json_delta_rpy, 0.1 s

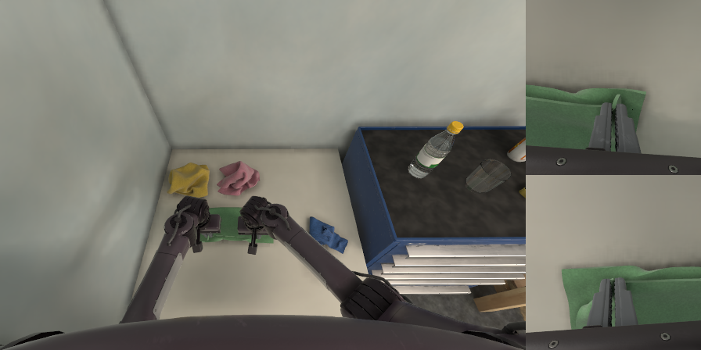R 450 22 830, 6 0 -100, 0 100 0, 4. L 455 189 833, 7 -1 -100, 0 100 -1, 4. Base. Head 0 54. Camera 128 1 1643, 58 0 -82, 0 -100 0

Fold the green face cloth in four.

{"right": {"position": {"x": -1.4, "y": 0.9, "z": -1.3}, "rotation": {"roll": 0.0, "pitch": 0.1, "yaw": 0.5}, "grip": 0.00}, "left": {"position": {"x": -1.7, "y": -0.2, "z": -1.2}, "grip": 0.00}}
